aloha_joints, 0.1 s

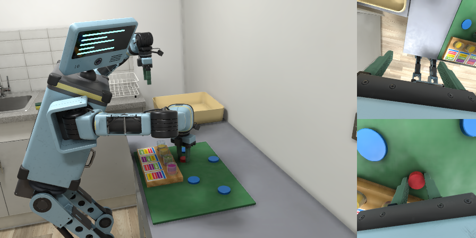R joints 121 32 -107 102 91 -75 32, 490 -136 26, 0 0 -100, 61 -79 0, 34. L joints 145 47 -82 111 -60 109 -110, 398 216 327, 0 0 -100, 0 -100 0, 100. Torso joints 415. Base. Camera 170 -1415 717, 22 91 -35, 97 -25 -4
[2.531, 0.824, -1.437, 1.933, -1.042, 1.899, -1.917, 0.91, 2.108, 0.557, -1.874, 1.783, 1.592, -1.303, 0.558, 0.31, 0.415, 0.000, 0.000, 0.000]

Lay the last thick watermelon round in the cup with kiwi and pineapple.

[2.531, 0.824, -1.437, 1.933, -1.042, 1.899, -1.917, 0.91, 2.113, 0.558, -1.871, 1.785, 1.596, -1.308, 0.558, 0.30, 0.415, 0.000, 0.000, 0.000]
